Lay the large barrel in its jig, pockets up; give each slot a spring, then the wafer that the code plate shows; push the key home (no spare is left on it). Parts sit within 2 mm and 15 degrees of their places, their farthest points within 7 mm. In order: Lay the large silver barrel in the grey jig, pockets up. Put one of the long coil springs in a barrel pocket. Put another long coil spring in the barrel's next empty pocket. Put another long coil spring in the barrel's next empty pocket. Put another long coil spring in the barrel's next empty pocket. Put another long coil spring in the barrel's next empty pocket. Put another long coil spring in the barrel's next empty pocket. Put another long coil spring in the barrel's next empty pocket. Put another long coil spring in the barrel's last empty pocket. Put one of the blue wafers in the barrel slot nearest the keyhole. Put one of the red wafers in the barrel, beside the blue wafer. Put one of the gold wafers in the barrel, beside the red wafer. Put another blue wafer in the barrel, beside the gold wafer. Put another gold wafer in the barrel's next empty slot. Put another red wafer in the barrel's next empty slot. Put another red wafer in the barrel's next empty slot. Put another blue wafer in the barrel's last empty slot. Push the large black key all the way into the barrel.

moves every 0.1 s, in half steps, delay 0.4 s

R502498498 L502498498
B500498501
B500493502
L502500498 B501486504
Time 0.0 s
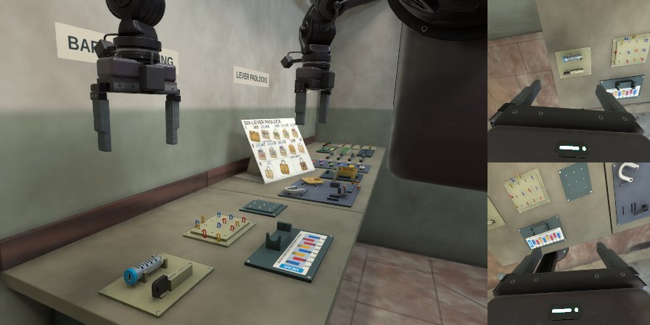C511 R545514448500600500563500578110e618425434 L462520374500600500562500578110e467436301

R504500501 B501478507
B501471509
B502465510
B503459512
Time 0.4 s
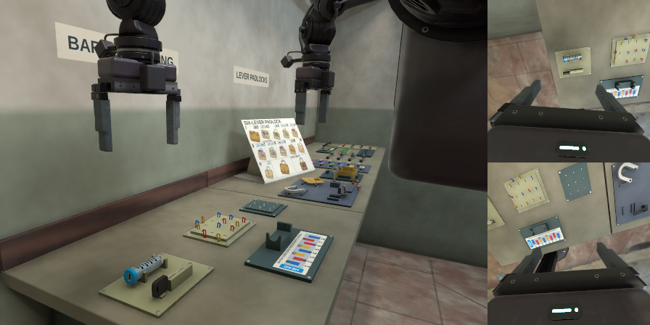C511 R546513449500600500562500578110e619425437 L463520375500600500562500579110e469436303

B503454514
B502450516
B503447516
B503444517
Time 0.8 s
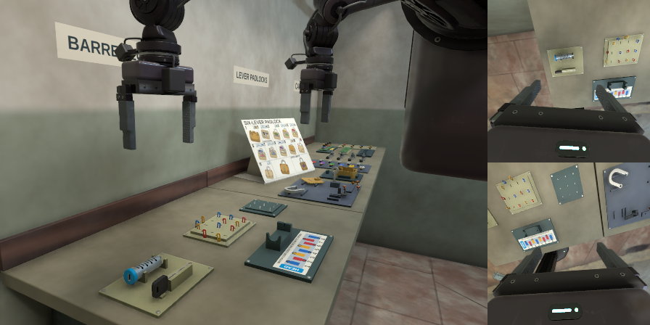C511 R551514461500600500560500580110e624425451 L471520384500600500559500580110e478436312

B504442518
B504440519
B504439518
B503439518
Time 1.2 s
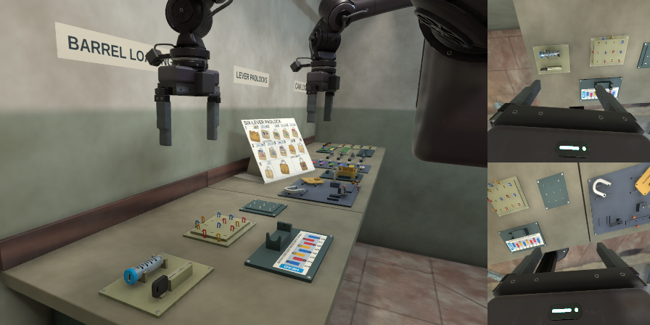C511 R557514476500600500556500583110e629425466 L480520396500600500556500583110e489436322

B503441518
B503443518
B503446517
B503450515
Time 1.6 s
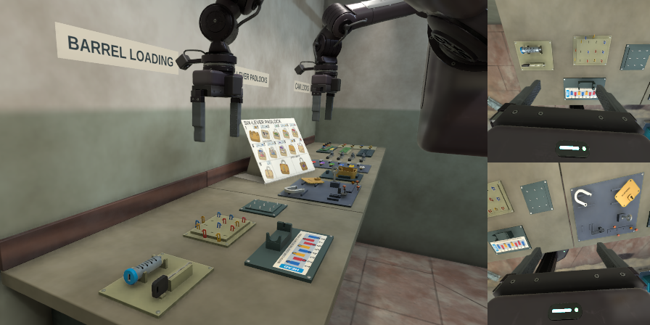C511 R563514497500600500551500586110e636425491 L491520413500600500551500586110e504436339

B503454514
B502459513
B502464511
B501470509
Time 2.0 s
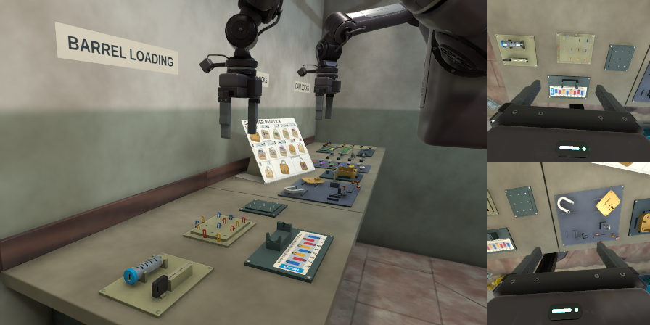C511 R569514517500600500546500589110e642425515 L501520429500600500546500589110e519436356

B501477507
B501484505
B501491503
hold
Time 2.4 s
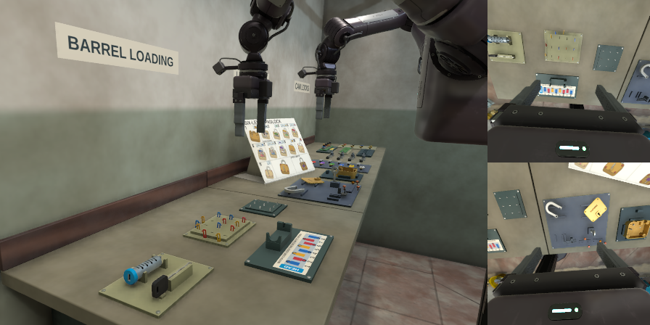C511 R572514532500600500543500590110e645425536 L508520441500600500543500590110e530436371

hold
hold
hold
hold
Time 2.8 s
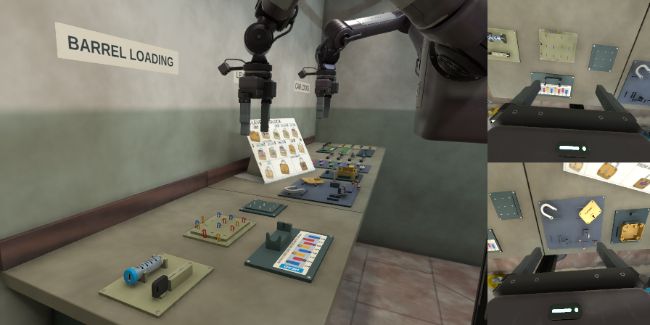C511 R572514536500600500542500591110e646425540 L509520444500600500542500591110e532436374

hold
hold
hold
hold
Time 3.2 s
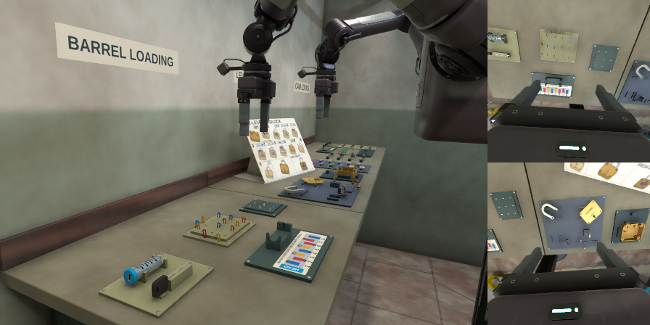C511 R572514535500600500542500591110e646425540 L509520443500600500542500591110e532436374

L493504485500504500460
L482510473500510500460
R502498500 L468518456500524500460
R502498500 L457524442500540500500
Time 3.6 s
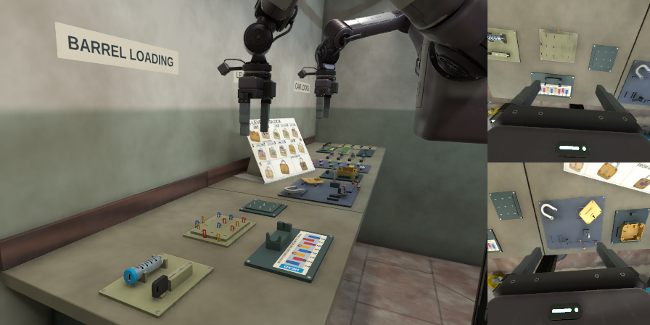C511 R572514535500600500542500591110e646425540 L509520444500600500542500591110e532436374

R502498500 L451528435502548500500
R504498499 L448530431500552502460e502506471
R504498501 L450532431500554502460e503504477
R505500503 L451530435500556500473e500510480
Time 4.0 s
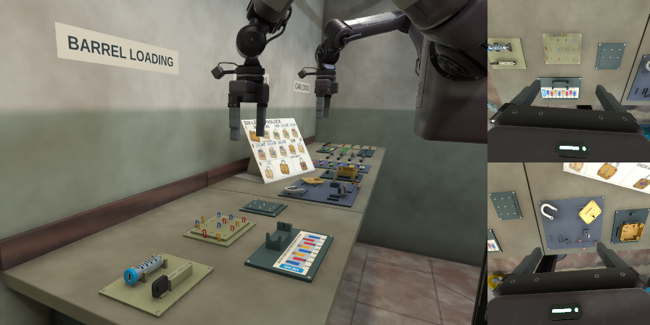C511 R572514536500600500542500591110e646425540 L503524435500600499558500581098e532438369

R505500505 L451530435500556500500e493526479
L451534435500554502500e491536475
R503498503 L451536435500554502500e490536482
R505496503 L451536435500554502500e489534488
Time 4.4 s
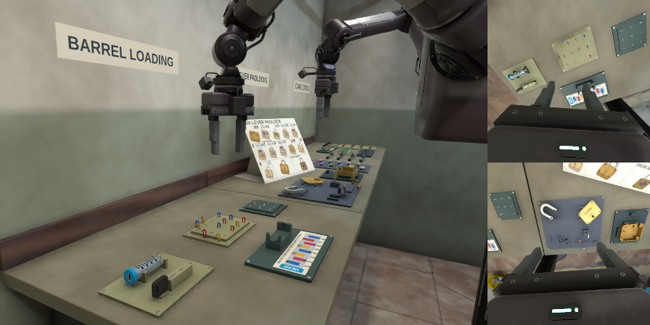C511 R573514536500600500542500591110e646425540 L492531422500600500583500556047e532439363

R505498503 L451538435500554502500e490534490
R505500505 L452538437500554500500e489538494
R505500505 L452542437498552500500e486542501
R505498505 L452546437498548502500e486548501
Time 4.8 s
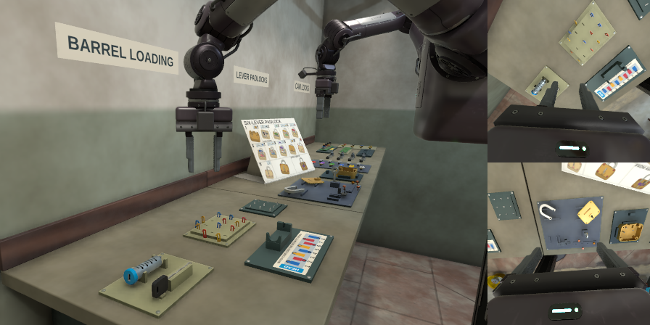C511 R573514537500600500542500591110e647426540 L481539408500600500598500517042e531445357

R505498503 L454550440500542502500e487548505
R505498503 L462554447500534500500e486550511
R505500503 L474550463500520502500
R505500503 L485542479
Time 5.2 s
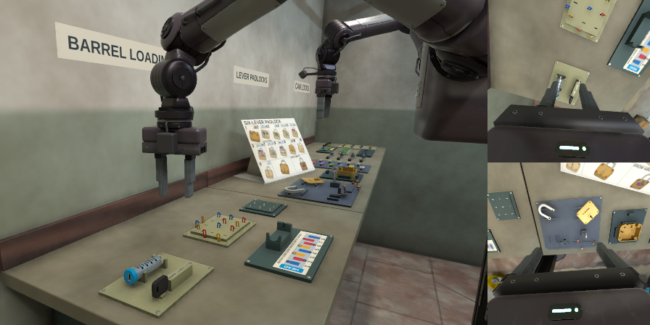C511 R574514539500600500542500591110e648426541 L468550392500600500596500473042e528456354

L496530491e493526514
R505498503 L502520500e494524511
L504512499500500500500e495516507
L502506500
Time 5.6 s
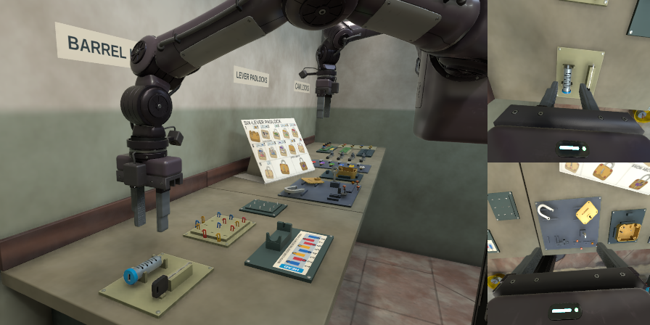C511 R574514539500600500542500591110e648426541 L462560383500600500591500458042e526463355

hold
hold
hold
hold
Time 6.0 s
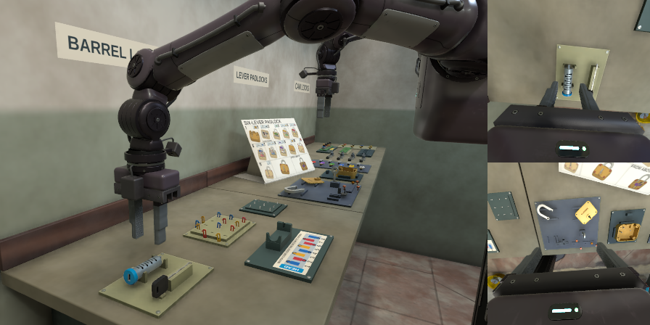C511 R574513540500600500542500591110e648426541 L461564383500600500591500458042e526468356

R504500499 L504498499
L506498499
L506496499
hold
L504498501
hold
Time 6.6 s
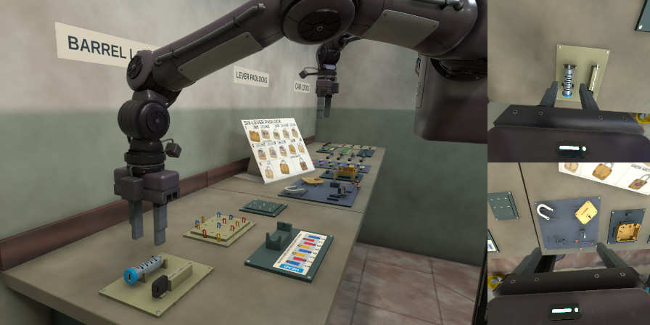C511 R574514540500600500542500591110e648426541 L461565383500600500591500458042e526468356

hold
hold
hold
hold
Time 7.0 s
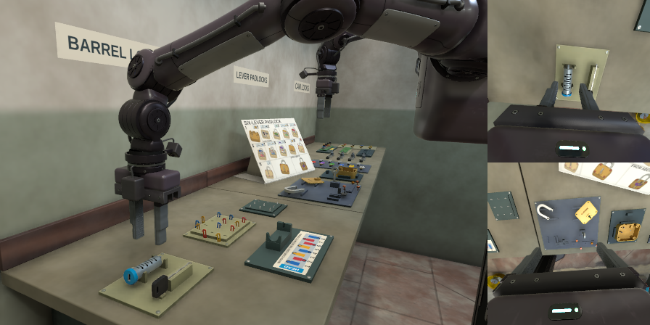C511 R574514540500600500542500591110e648426541 L461564383500600500591500458042e526468355

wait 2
L501510496497500507496
L496522493496500511500
L498534490496498511500
L498542492498498509500
L499540494
L500530498
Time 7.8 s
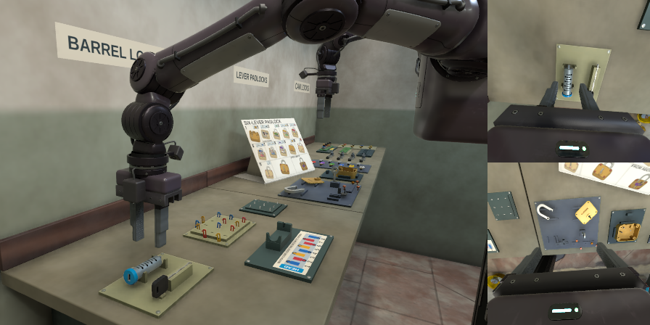C511 R574514540500600500542500591110e648426541 L461566383497600499591502458042e526468355

L502520500
L502514500
L502508500
L502504500
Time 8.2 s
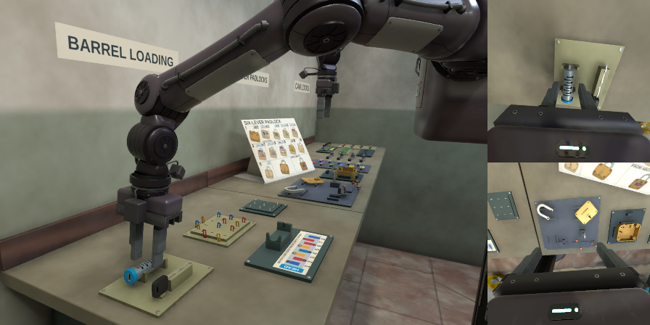C511 R574514539500600500542500591110e648426541 L460576381493600498591506458038e526473354

hold
hold
L502498500500500500462
hold
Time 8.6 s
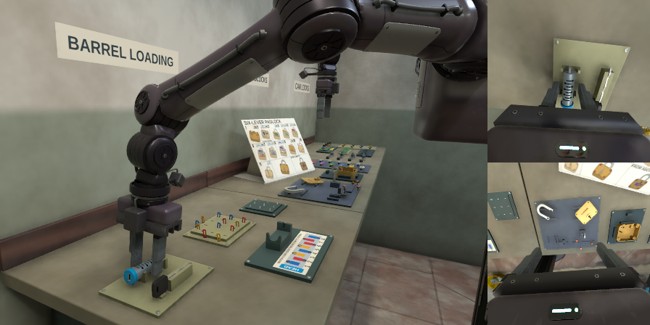C511 R574514540500600500542500591110e648426541 L460578381493600498591506458038e526474355

L504498499
hold
hold
hold
L504496499
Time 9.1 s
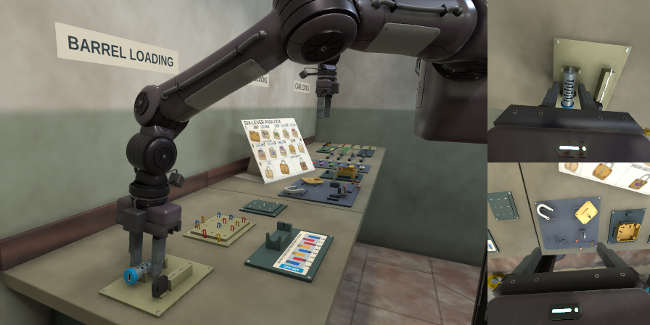C511 R574514540500600500542500591110e648426541 L460579381493600498591506458031e526474355

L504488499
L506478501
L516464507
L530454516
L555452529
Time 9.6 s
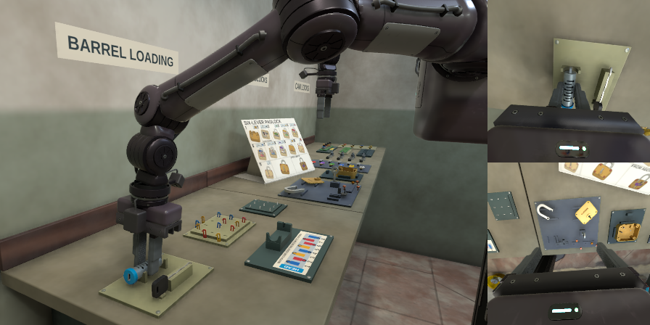C511 R574514540500600500542500591110e648426541 L460578381493600498591506458021e526474355

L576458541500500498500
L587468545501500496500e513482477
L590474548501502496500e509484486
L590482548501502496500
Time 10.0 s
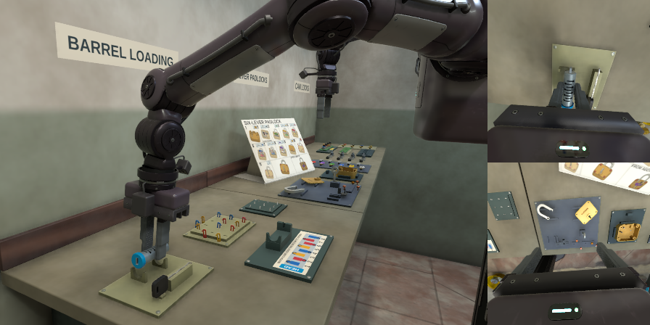C511 R574514539500600500542500591110e648426541 L464571383492600498591506459021e528471351

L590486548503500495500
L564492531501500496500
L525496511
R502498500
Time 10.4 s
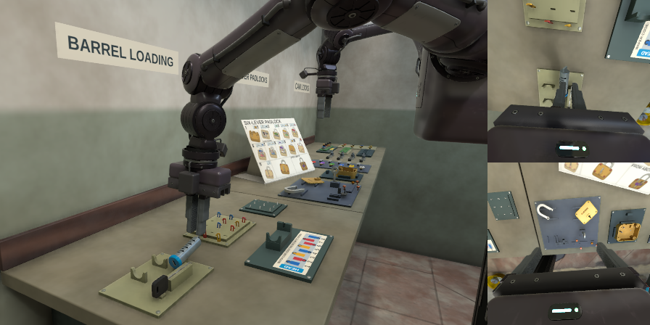C511 R574514540500600500542500591110e648426541 L483564394494600498591505458004e532466343

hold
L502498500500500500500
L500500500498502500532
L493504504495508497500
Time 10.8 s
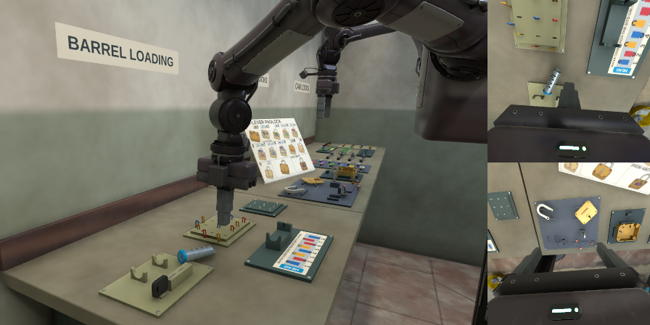C511 R574514540500600500542500591110e648426541 L494562400496600499591503458000e533466342

L482512504490516490500
L469520507480528484500
L459526509475536481500
L459528509474536483500
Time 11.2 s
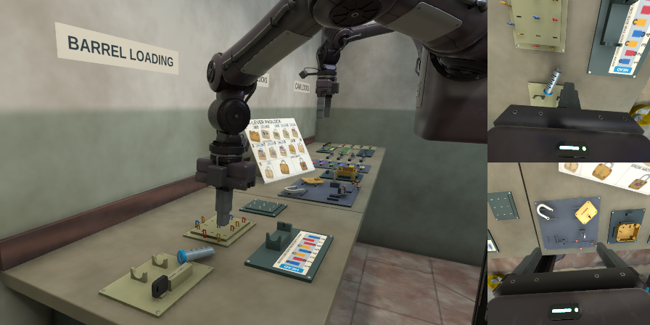C511 R574514540500600500542500591110e648426541 L493563400496600498590502456000e532466342

R504500499 L467524507477530487500
L480518502486518493500
L491514498496508499500
hold
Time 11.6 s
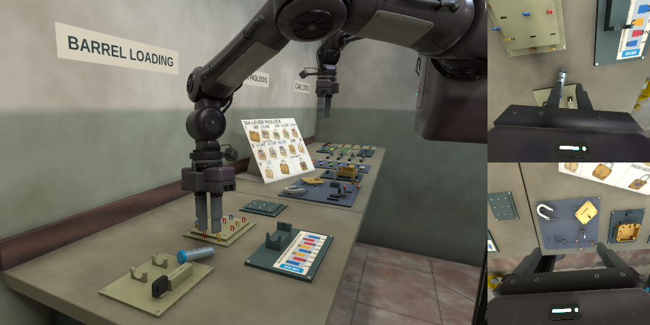C511 R574514540500600500542500591110e648426541 L485568401507598482577483439032e525467360

hold
L500500498
hold
hold
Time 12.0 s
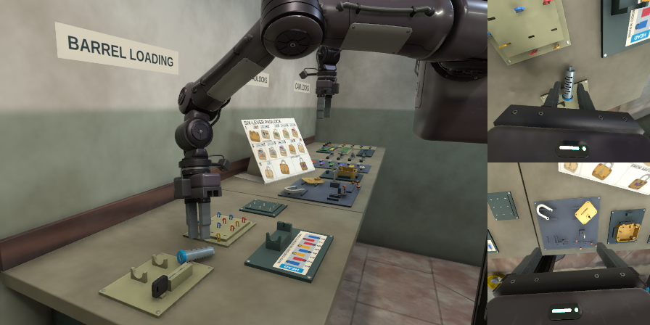C511 R574514540500600500542500591110e648426541 L481572402509596473568474432032e522470376

hold
hold
L501498496
hold
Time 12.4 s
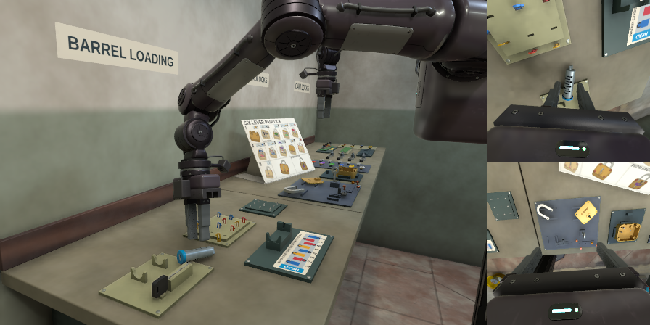C511 R574514540500600500542500591110e648426541 L481572402509596473568474432032e522470376

hold
hold
hold
hold
hold
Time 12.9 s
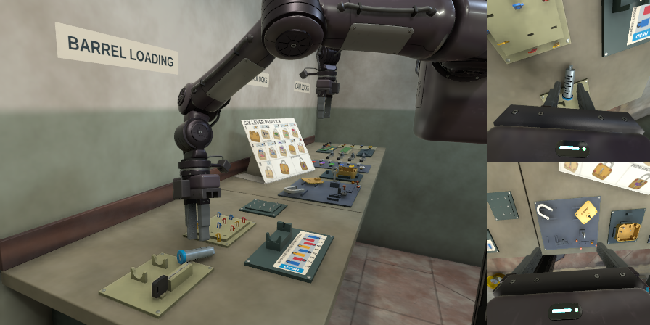C511 R574514540500600500542500591110e648426541 L481572402509596473568474432032e522470376

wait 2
L501508494495502497500
L499518488495502495500
L502524489495502495500
L506524489
L506520490
L506514490
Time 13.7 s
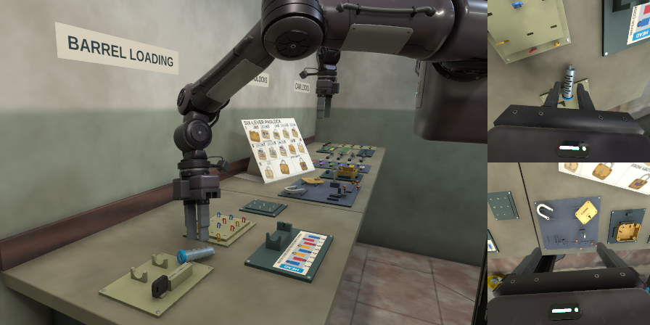C511 R574514540500600500542500591110e648426541 L480574401510595471567472432032e521472378

L503508495
L502504498500500500468
hold
hold
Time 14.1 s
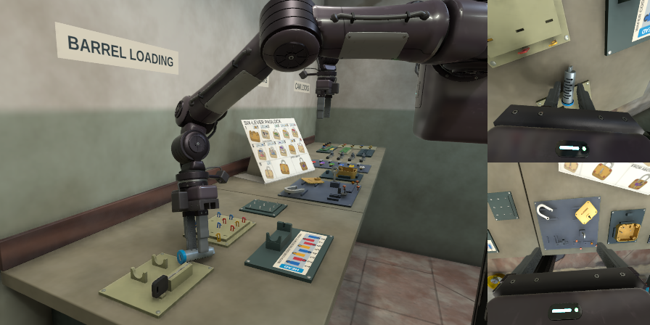C511 R574514540500600500542500591110e648426541 L481579399512594469566469432032e521475379

hold
L503498497
hold
hold
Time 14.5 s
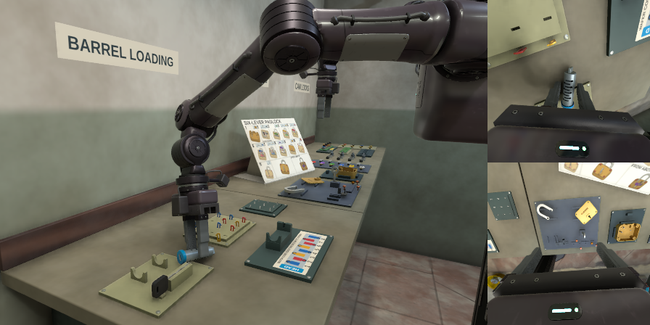C511 R574514540500600500542500591110e648426541 L481580399512594469566469432032e521476380

L502488500
L504476499
L515460503502500502500
L528450508507496505500
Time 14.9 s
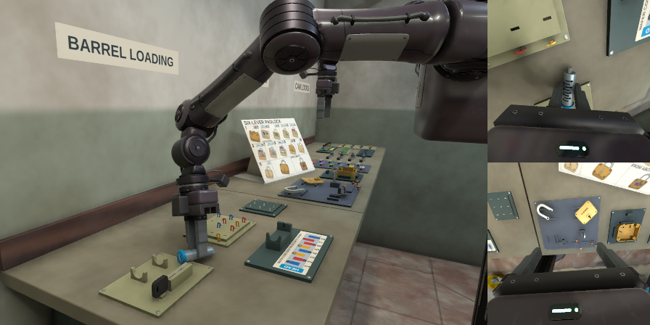C511 R574514540500600500542500591110e648426541 L481580399512594469566469432021e521476379

L551448518517490511500e511458426
L571454526526484517500
L580464532531482522500
L583474535532480526500
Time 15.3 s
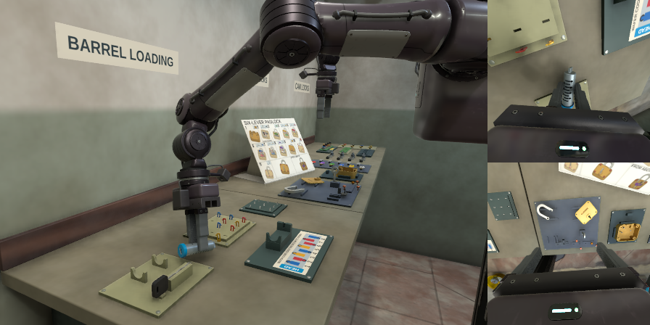C511 R574514540500600500542500591110e648426541 L482575399511595470567470432021e521472377

L586482537533478528500
L586486537531478528500
L583494535528478527500
L579502532526480525500e515514474
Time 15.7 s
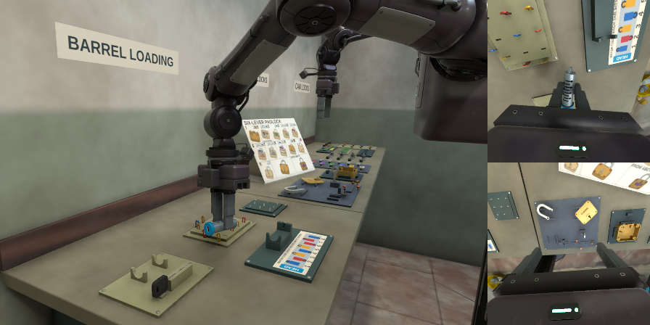C511 R574514539500600500542500591110e648426541 L498565406498600490578495437021e529466349

L562512523516486519500
L542518514508494509500
L520520506502498502500
L506516501
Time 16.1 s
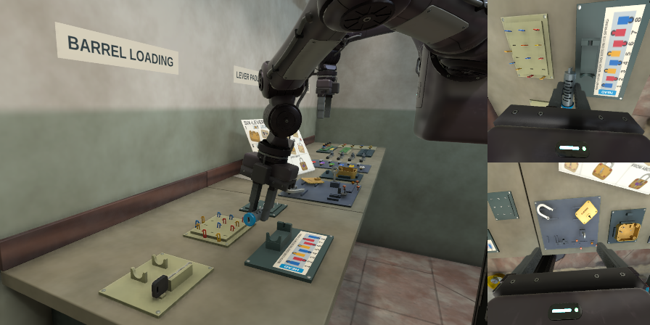C511 R574514540500600500542500591110e648426541 L516563414476597511585526454021e535469337

L502510498
L503504497
L504500499500500502500
L502498500
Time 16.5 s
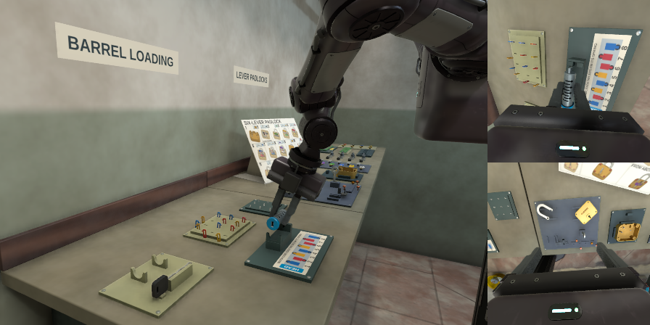C511 R574514540500600500542500591110e648426541 L523566417470594515585534460021e534471338

hold
hold
hold
hold
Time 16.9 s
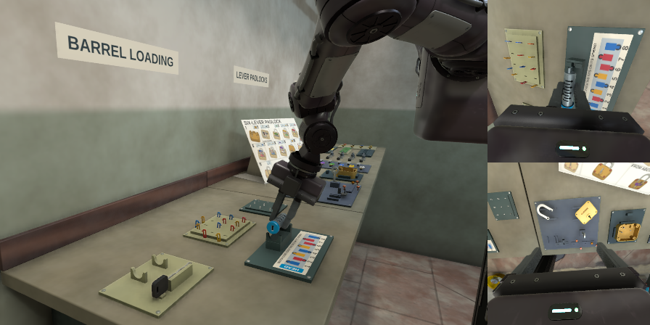C511 R574514540500600500542500591110e648426541 L523568416469594515585534460021e534472339

hold
L500498500
hold
hold
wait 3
